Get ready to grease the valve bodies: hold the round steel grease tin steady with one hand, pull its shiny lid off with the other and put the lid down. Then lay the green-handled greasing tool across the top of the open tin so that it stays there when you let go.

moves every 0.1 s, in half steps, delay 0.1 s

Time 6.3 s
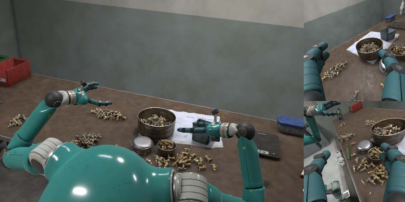C527 R548663519422533553561528574107t500439648i512562649m488562649e602704441 L455652564572519566559532426104t500560649i512438649m488438649e369697502

R429540549492510467500t500492498i500506498m500506498e498462559 L556588500484504504500e526532499
R429538549492510467500t500490497e490462571 L556586496485502502500
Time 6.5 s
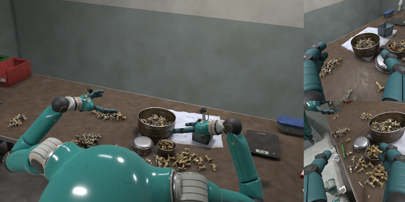C527 R540668525428543554567523571104t500440648i512561649m488561649e603700446 L461662565573524564558528423117t500568646i512434647m488434647e372701501

R427540549491512469500e481460579 L559586491483502501500
R427540549491512469500e468460586 L559582486482502503500
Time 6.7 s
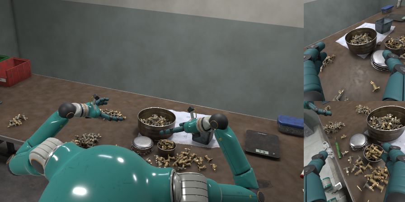C527 R533673530436554555572517567117t500433646i512566647m488567647e602696454 L467672564573529562557523421120t500569646i512432647m488432647e375705501

R428538548491510469500e457462588 L557582478484502504500
R429538549491510469500e445464588 L558582469485502502500
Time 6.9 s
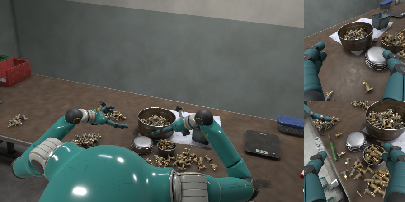C527 R525678536445563555576510564119t500432646i512567647m488567647e599692463 L474681562573533559556519419121t500570645i512432647m488432647e379709501

R434536545492510470500 L553574462485502502500
R443532538493508473500 L545564455487504502500
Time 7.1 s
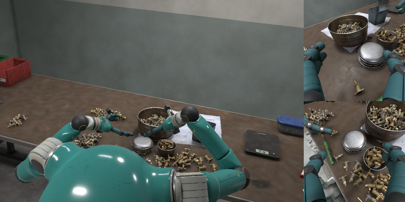C527 R516683542458572554580501560119t500431646i512567647m488568647e590686477 L482692557574538556555514418121t500570645i512432647m488432647e385715499

R455524529493508480500 L537552457490502501500
R466518522496506486500 L529538466492502502500
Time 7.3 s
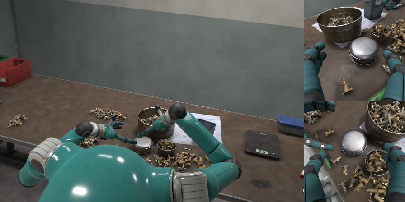C527 R511686545466577553581496558119t500431646i512567647m488568647e585683483 L486698552574540554555511417121t500570645i512432647m488432647e387719496

R480510514498502492500 L517522480
R492504505 L505510491
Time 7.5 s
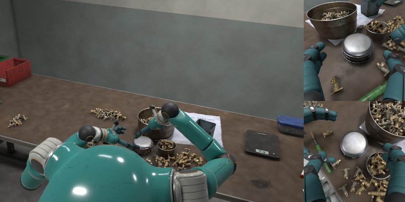C527 R508688547469579553582494557119t500431646i512567647m488568647e582682485 L488701550574542553554510416121t500570645i512432647m488432647e388720495

hold
hold
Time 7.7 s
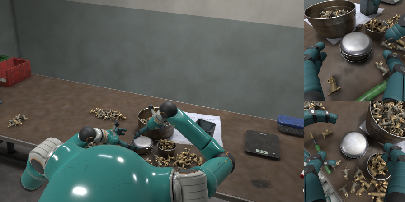C527 R508688547469579553582494557119t500431646i512567647m488568647e582682486 L488701549574542552554510416121t500570645i512432647m488432647e388720495

R499504502 L503502502
R492518514 L515510509
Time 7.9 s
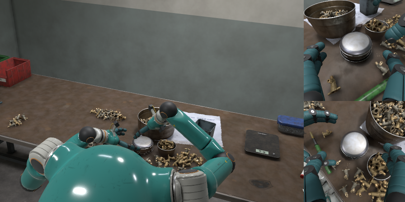C527 R508688547469579553582494557119t500431646i512567647m488568647e582682486 L488701549574542552554510416121t500570645i512432647m488432647e388720495

R485538526 L529520515
R477556535 L541530522
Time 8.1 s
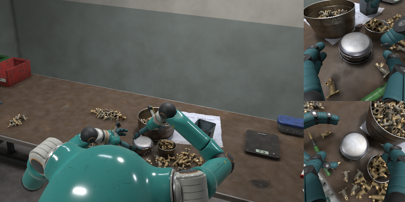C527 R507690549469579553582494557119t500431646i512567647m488568647e581683486 L490703550574542552554510416121t500570645i512432647m488432647e390721495

R475566539 L546534525
R479560532 L538530522
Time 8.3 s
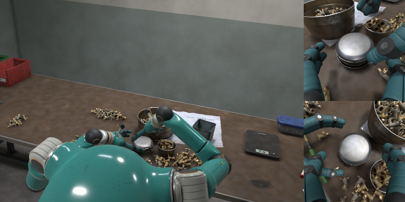C527 R504697553469579553582494557119t500431646i512567647m488568647e579685486 L495706553574542552554510416121t500570645i512432647m488432647e393722496

R487550522 L529522517
R491538515e486524496 L521518515
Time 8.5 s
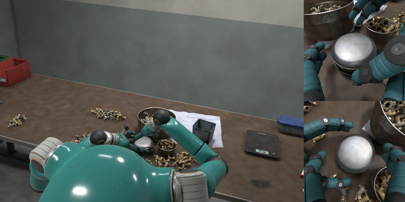C527 R502705557469579553582494557119t500431646i512567647m488568647e576689486 L500710556574542552554510416121t500570645i512432647m488432647e398724497

R494530510 L518514513
R497516505 L509508508
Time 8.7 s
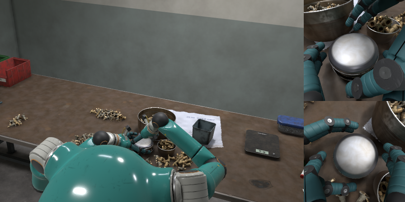C527 R501707558469579553582494557119t500431646i512567647m488568647e575690486 L501711557574542552554510416121t500570645i512432647m488432647e399724498

hold
L501500498
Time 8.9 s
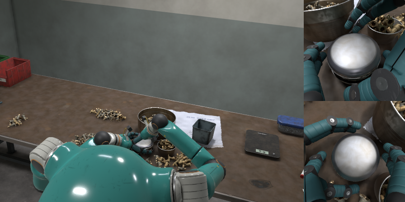C527 R501709559469579553582494557119t500431646i512567647m488568647e574692486 L502712558574542552554510416121t500570645i512432647m488432647e400725498

hold
L500500500t500494500i500496500m500506500
Lt500487503m500517503
